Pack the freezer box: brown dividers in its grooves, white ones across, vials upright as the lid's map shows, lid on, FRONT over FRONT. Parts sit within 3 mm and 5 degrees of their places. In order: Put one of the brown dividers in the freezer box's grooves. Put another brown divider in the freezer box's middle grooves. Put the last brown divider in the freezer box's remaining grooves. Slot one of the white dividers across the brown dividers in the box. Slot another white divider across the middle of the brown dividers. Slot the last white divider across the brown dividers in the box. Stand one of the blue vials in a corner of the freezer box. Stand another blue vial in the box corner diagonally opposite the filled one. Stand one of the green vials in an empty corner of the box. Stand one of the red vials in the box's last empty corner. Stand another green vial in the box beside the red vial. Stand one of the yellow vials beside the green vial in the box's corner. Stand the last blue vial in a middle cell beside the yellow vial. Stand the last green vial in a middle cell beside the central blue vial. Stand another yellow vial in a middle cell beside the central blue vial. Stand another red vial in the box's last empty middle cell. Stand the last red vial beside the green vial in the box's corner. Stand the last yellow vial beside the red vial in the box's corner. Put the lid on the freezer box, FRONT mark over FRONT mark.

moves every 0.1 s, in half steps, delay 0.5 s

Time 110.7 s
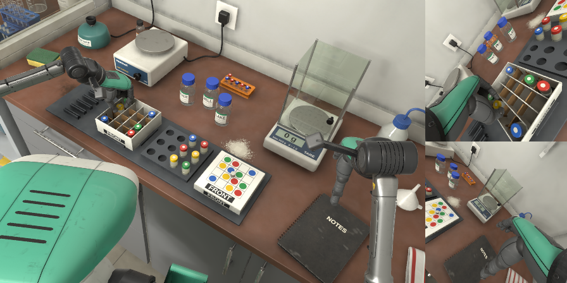C549 R574645358500600500529500596096t515488623i521606624m504606625r487607622l472604602e571662282 L446690445496600505419500441012t515473625i515436626m506455563r490458556l478458551e357655386

L585488461497504498500m500501504r500500502l500500503e548478516
L600496453498504496500m500501503r500500502l500500503e559476518
L607500450498504496500r500500502e565476516
L605498449498504496500m500499502r500500502
L604498451498504496500r500500502l500500501
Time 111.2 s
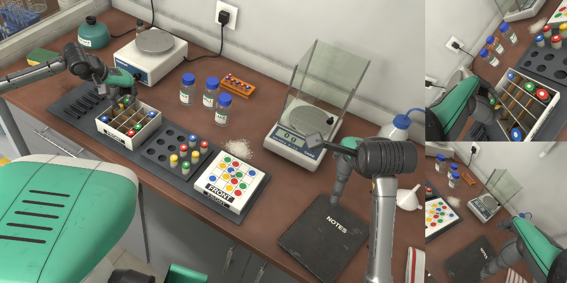C549 R574645358500600500529500596096t515488623i521606624m504606625r487607622l472604602e571662282 L452685442496600505420499440013t515473625i516433626m506456570r490459562l479461556e361652387

L604500451498504496500
L603502453497504498500e582486505
L594508457498504499500e576486500
L569516468
L539526481499502497500
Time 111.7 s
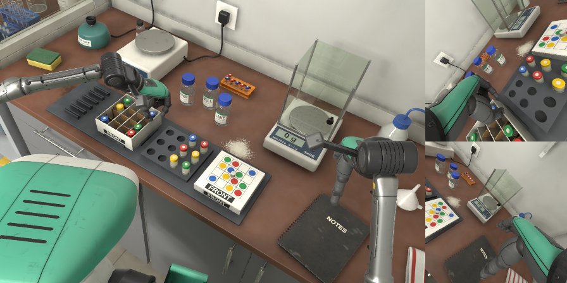C549 R574645358500600500529500596096t515488623i521606624m504606625r487607622l472604602e571662282 L479684429498600502418500443013t515473625i516433626m507457574r490460565l479461559e379646392

L516526493
L503520499
L500510500
L498504499
hold
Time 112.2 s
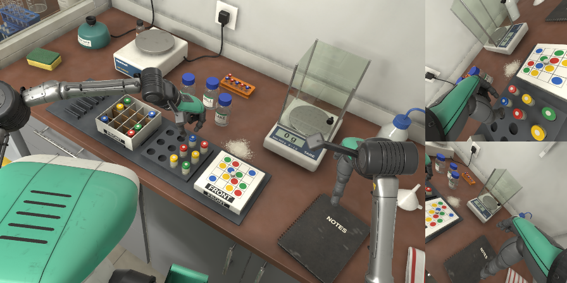C549 R574645358500600500529500596096t515488623i521606624m504606625r487607622l472604602e571662282 L499687420499600500416499446013t515473625i516433626m507457574r490459566l478461559e395644392

hold
L500500500
hold
L500500500
hold
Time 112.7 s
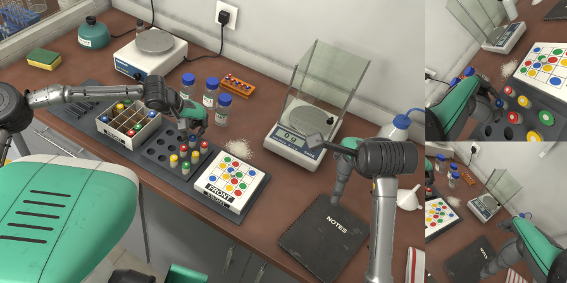C549 R574645358500600500529500596096t515488623i521606624m504606625r487607622l472604602e571662282 L500691420500600500416500446013t515473625i516433626m507457574r490459566l478461559e396646393

Lt500496500i500504500
Lt500494500i500507500
L500498500500502500500i500507500
L500498500500504500500t500499499i500503499
L500498500500504500500t500494498i501507498
L500492500t501489497i502510497m500500497r500500497l501500497
L498478499t501487496i502512496
L498452499m500500497r500500497
L490432501t501487497i501512496m500500497r500500497l501500498e500474488
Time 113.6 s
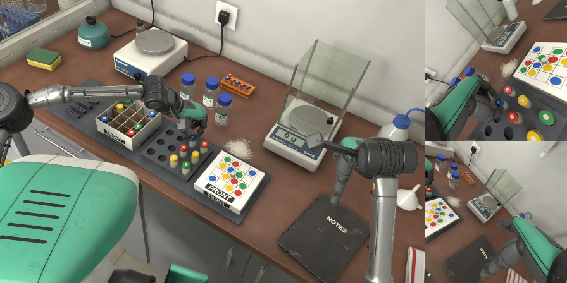C549 R574645358500600500529500596096t515488623i521606624m504606625r487607622l472604602e571662282 L500691420500600500416500447008t515470625i515437627m507457574r490459566l478461559e396646393

L462430515502502501500m500500497l501499498
L429446531m500500497r500500497l500500498
L406470543502504501500m500500497r500500497l500500498
L395490546502504501500e419514497
L393500547503504502500t502487496m500500497r500499498l500499498e419516493
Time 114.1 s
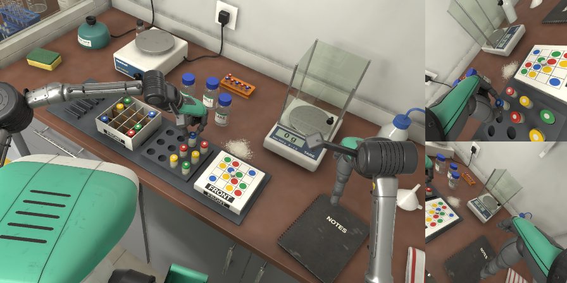C549 R574645358500600500529500596096t515488623i521606624m504606625r487607622l472604602e571662282 L500686420500600500415500448007t515469624i516439626m507456571r490460563l479461557e396645393

L394498545503504502500e424516489
L395500546502504504500
L400498547501504503500m500499498r499499499l500499499
L419506537501504503500
L444508526502502501500
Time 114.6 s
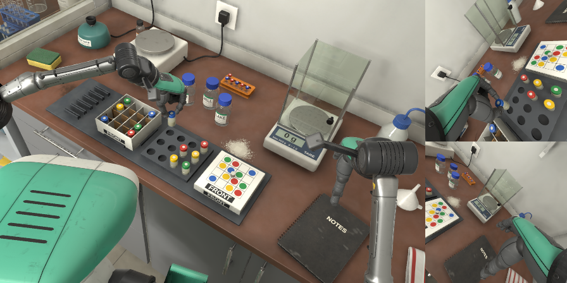C549 R574645358500600500529500596096t515488623i521606624m504606625r487607622l472604602e571662282 L482675428499600501414500450007t515469625i515439626m507456567r490460559l479460553e382645391

L470512513r500499499
L485512505
L495508501
L497504501
hold
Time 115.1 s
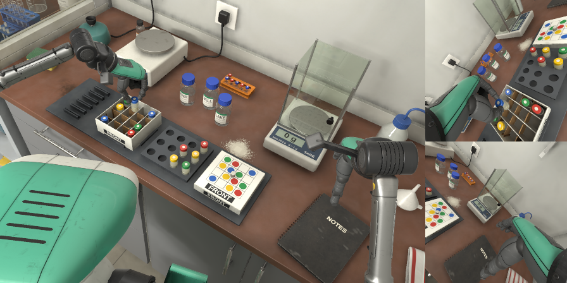C549 R574645358500600500529500596096t515488623i521606624m504606625r487607622l472604602e571662282 L456675439498600504412500453007t515469624i515439626m507455563r490458557l478459552e365650388

hold
hold
L501510498
L502522497e493500496
L501538498
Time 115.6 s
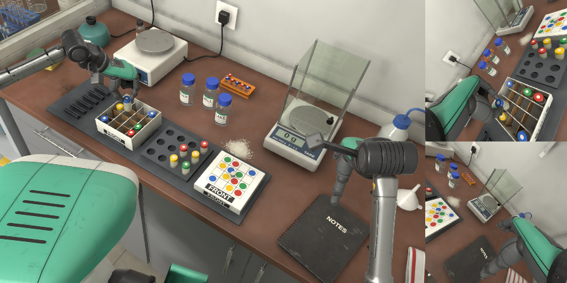C549 R574645358500600500529500596096t515488623i521606624m504606625r487607622l472604602e571662282 L452678441498600505412500453007t515469624i515439626m507455563r490458556l478459551e362653388

L500544500
L500542500
L500530500
L498518499
L498510499
hold
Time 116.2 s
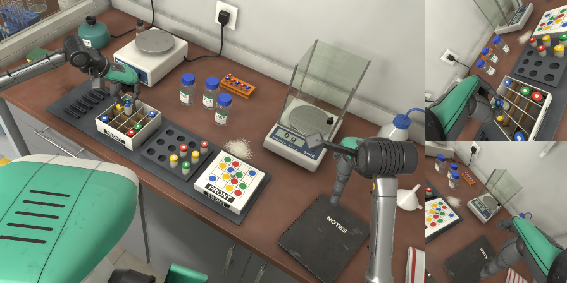C549 R574645358500600500529500596096t515488623i521606624m504606625r487607622l472604602e571662282 L452683441498600505412500453007t515469624i515439626m507455563r490458556l478459551e360654387

hold
hold
L500500500t501494498i501506498
L500502500498498499500t500501500i500501500
Li500499500
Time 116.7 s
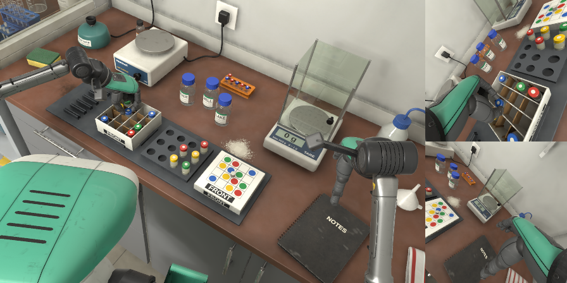C549 R574645358500600500529500596096t515488623i521606624m504606625r487607622l472604602e571662282 L452690441498600505412500453007t515469624i515439626m507455563r490458556l478459551e359656388

L500502500500502500500t500501500i500498500
L500502500500502500500t500502500i500498500
L500498500500498500500i500497500
L501494498500496500500t500503500
L501490498500496500500t501501500m500500501r500500501l500500501
L501484498m500501505r500500503
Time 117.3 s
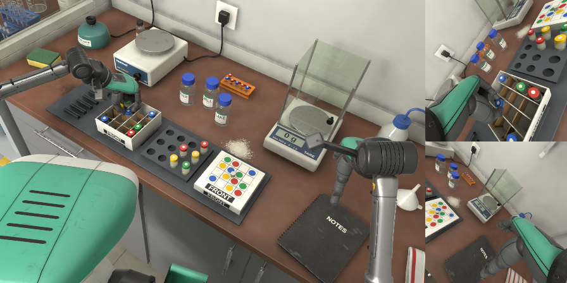C549 R574645358500600500529500596096t515488623i521606624m504606625r487607622l472604602e571662282 L452690441498600504412500453010t514471625i515437626m507455563r490458556l478459551e359656388

L503476495m500502507r500501503l501502505
L519476479m499501507r500502506l500501503
L540478458500498500500m499500505l501502504
L558488439m500499503r500500504l501502503e526472503
L568494428498498499500m500500502r500500502l501501503
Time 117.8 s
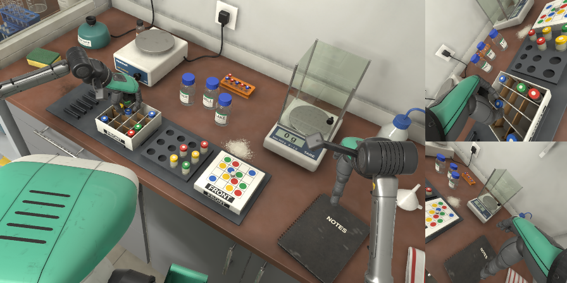C549 R574645358500600500529500596096t515488623i521606624m504606625r487607622l472604602e571662282 L452688441498600504413500451014t515473625i515434626m507456565r490458557l478459552e360656388

L572498426498496499500m500500502r500500502
L572500426498496499500r500500502
L573500424498496499500l500499501e547472506
L573500424r500500501e554472506
L573500424498498499500l500500501e554472503
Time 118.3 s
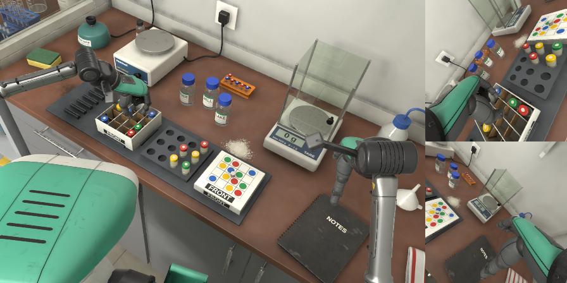C549 R574645358500600500529500596096t515488623i521606624m504606625r487607622l472604602e571662282 L461684432498600504413500450013t515473625i515433626m506457572r490459564l479462558e363652388

L571502423497498498500e559474501
L569502427497496498500
L565506434
L546518452
L524526474
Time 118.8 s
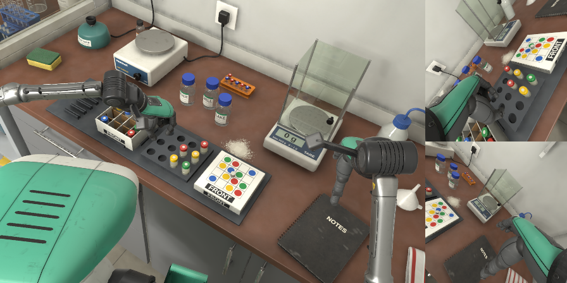C549 R574645358500600500529500596096t515488623i521606624m504606625r487607622l472604602e571662282 L483684410499600502415500448013t515473625i515433626m506457574r490459566l479461559e378644390

L508526491
L501520498
L500510500
L500504500
hold
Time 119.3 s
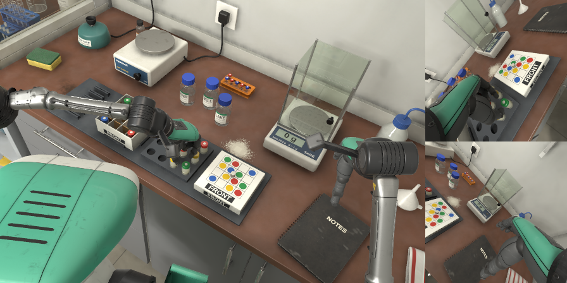C549 R574645358500600500529500596096t515488623i521606624m504606625r487607622l472604602e571662282 L496687396499600500416499446013t515473625i515433626m506457574r490460566l479461560e390640390

hold
hold
Lt500494500i500506500
L501500498501502498500
L501500498501504498500t500495500i501507500
L500498500500504500500t500498499i500504499
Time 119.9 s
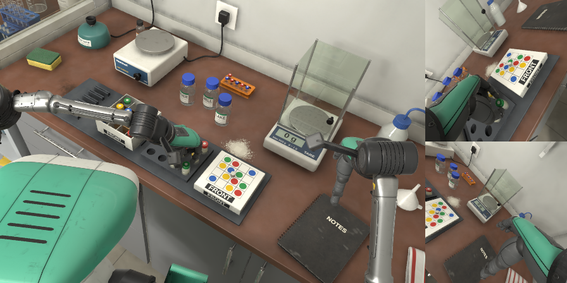C549 R574645358500600500529500596096t515488623i521606624m504606625r487607622l472604602e571662282 L497691395500600500416500446013t515473625i515433626m506457574r490460566l479461560e391642391

L500492500t501493498i501508497m500500499r500500498l500500499
L500482500t501488497i501512496m500500497r500500497l501500497
L498458499t501487496i502512496r500500497e498484492
L495436501t501487496m500500497r500500497l501499497e498476487
L479430520m500500497r500500497e481482489
L459442543500502500500m500500497r500500497l500500498e462496494
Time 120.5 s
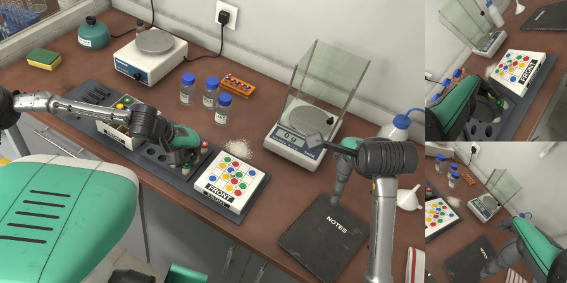C549 R574645358500600500529500596096t515488623i521606624m504606625r487607622l472604602e571662282 L497690395500600500415500448008t515470625i515438626m506457574r490460566l479461560e391642391

L442464566502502501500m500500497r500500497l500500498
L432486574502504501500
L429498577502504501500m500500497r500499497l500499498
L430500575
L430500575502502504500m500500497l500499498e455522498
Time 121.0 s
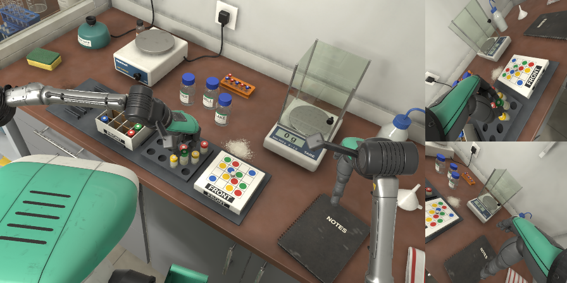C549 R574645358500600500529500596096t515488623i521606624m504606625r487607622l472604602e571662282 L493676400500600500414500448007t515469624i516439626m506456569r490460561l479460555e387639389

L431498576502504504500r499499498e457518494
L431498576503504502500e462518494
L433502573t502488497m500499499r500499499l500499499e468518496
L446506559503502502500
L463508541
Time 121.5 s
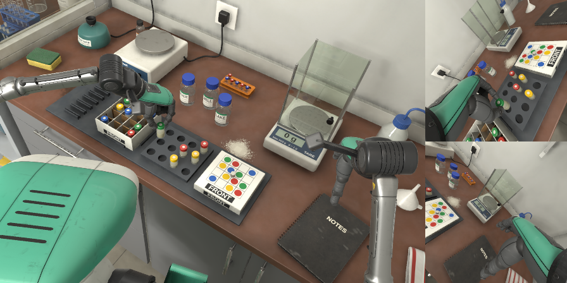C549 R574645358500600500529500596096t515488623i521606624m504606625r487607622l472604602e571662282 L477675417500600502413500450007t515469624i516439626m507456565r490459558l479460553e375645390

L481510521502502501500
L491512508
L496508502
hold
hold
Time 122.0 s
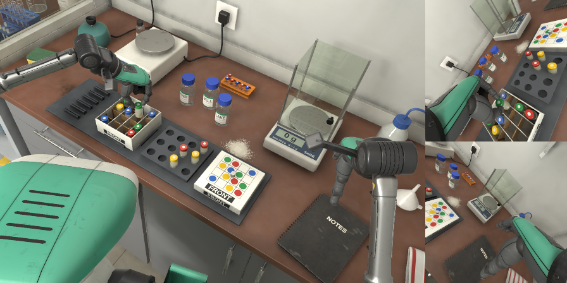C549 R574645358500600500529500596096t515488623i521606624m504606625r487607622l472604602e571662282 L460676435498600504412500453007t515469624i516439626m507455563r490458556l478458551e366649389

L501500498
hold
hold
hold
L501510498
L502522497498500499500
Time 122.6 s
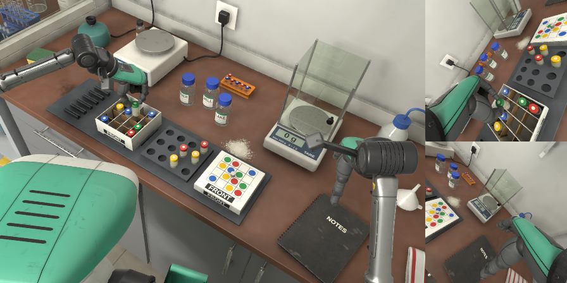C549 R574645358500600500529500596096t515488623i521606624m504606625r487607622l472604602e571662282 L458678437498600505412500453007t515469624i516439626m507455563r490458556l478458551e365651389

L502536497
L500544500
L499540502
L499530502
L500518500
L501510498
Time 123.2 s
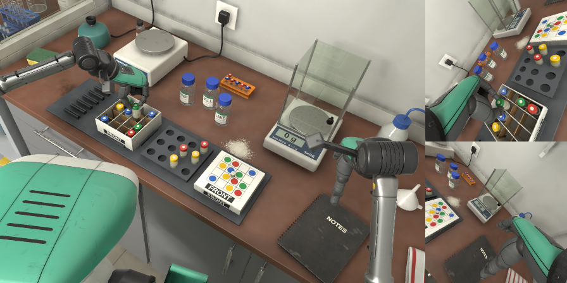C549 R574645358500600500529500596096t515488623i521606624m504606625r487607622l472604602e571662282 L459680437498600504412500453007t515469624i516439626m507455563r490458556l478458551e365652389

L500504500
L500500500
hold
hold
Lt501494498i501506498
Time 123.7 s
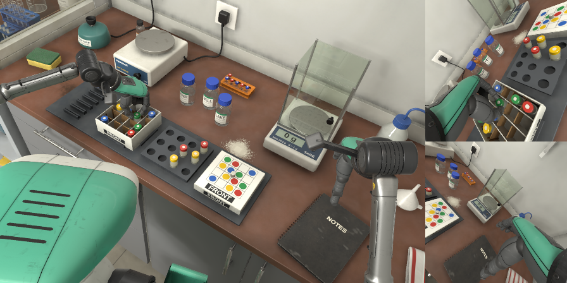C549 R574645358500600500529500596096t515488623i521606624m504606625r487607622l472604602e571662282 L459689437498600504412500453007t515469624i516439626m507455563r490458556l478458551e363656389

L500500500500498500500t499500500i500501500
Lt500501500i500499500
L498502499500500500500t500501500i500498500
L498500499t501502500i500498500
L500498500500498500500t501503500i500498500
L501494498t500502500i500497500m500500501
L501490498502496501500m500501505r500502503l500501501
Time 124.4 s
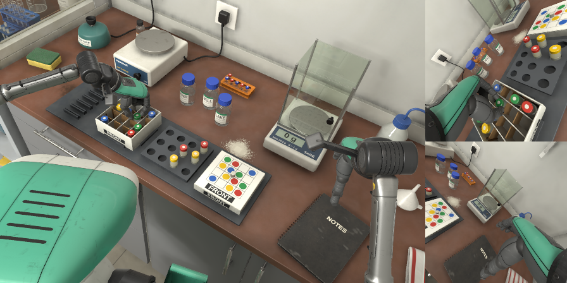C549 R574645358500600500529500596096t515488623i521606624m504606625r487607622l472604602e571662282 L459690437498600504412500453009t515471625i515438626m507455563r490458556l478458551e363656389

L501482498t499499500m500501504r500502506l501502505e502488497
L504476493m500501507r500501505l500502504e505482496
L520476472498500499500r500500503l500500504
L540484449498498499500m500500505r500500502l500501504
L559488428498496499500r500500502l501501504
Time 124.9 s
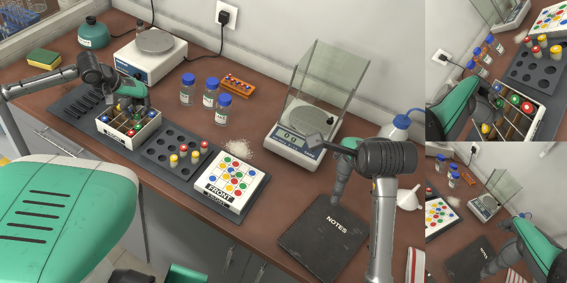C549 R574645358500600500529500596096t515488623i521606624m504606625r487607622l472604602e571662282 L459689437498600504413500451014t516474625i516434626m507456565r490458557l478458551e363656389

L567496414497496498500i499501500m500500502r500500502
L572498410497496498500r500500502e542468503
L572500410497496498500r500500502
L570502413497496498500
L564508419497496498500
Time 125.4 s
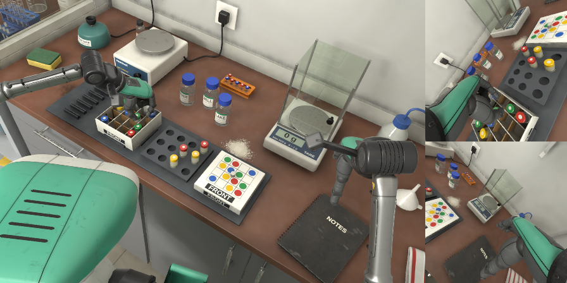C549 R574645358500600500529500596096t515488623i521606624m504606625r487607622l472604602e571662282 L466684428498600504414500450013t515473625i516433626m507457573r490460563l478461558e367651389

L546518443
L526526466
L510528487
L502522497
L500512500
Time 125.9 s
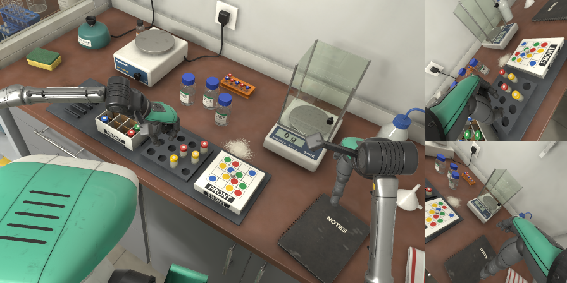C549 R574645358500600500529500596096t515488623i521606624m504606625r487607622l472604602e571662282 L485685405499600500415500447012t515473625i515434626m507457574r490460565l479461559e379644391

hold
L500500500
L500500500500498500500
hold
hold
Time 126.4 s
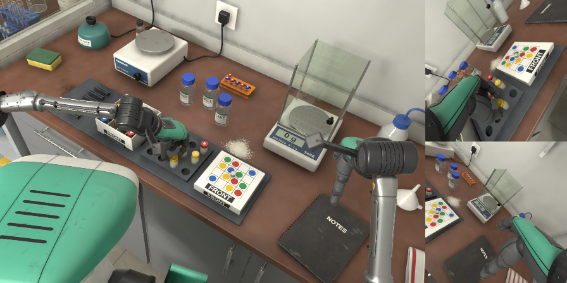C549 R574645358500600500529500596096t515488623i521606624m504606625r487607622l472604602e571662282 L488690401500600500416500446012t515473625i515434626m507457574r490460565l479461559e383645392

L498498499500502500500t500497500i500505500
L497498501501504498500t500494500i501507500e495496497
L497498501501504498500i501507500
L498498499500504500500t500498499i500504499
L501492498t501494498i501507497l500500499
L500480500t502489497i502511496m500500497r500500497l500500498
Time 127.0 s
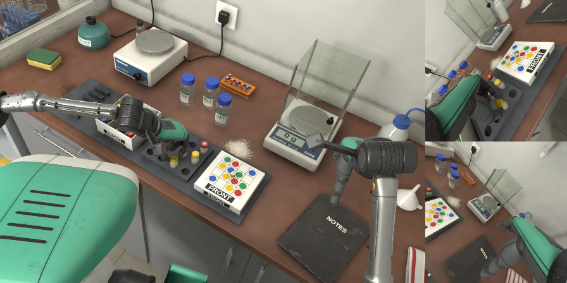C549 R574645358500600500529500596096t515488623i521606624m504606625r487607622l472604602e571662282 L489691401500600500416500446012t515473625i515434626m507457574r490460565l479461559e383645392

L497452501t502487496i502512496l501500497
L493430505m500500497r500500497
L468430523500502500500m500500497r500500497l501499497
L441446547502506501500t501488497m500500497e453500489
L421470566502508501500m500500497r499500497l500500498e437514489
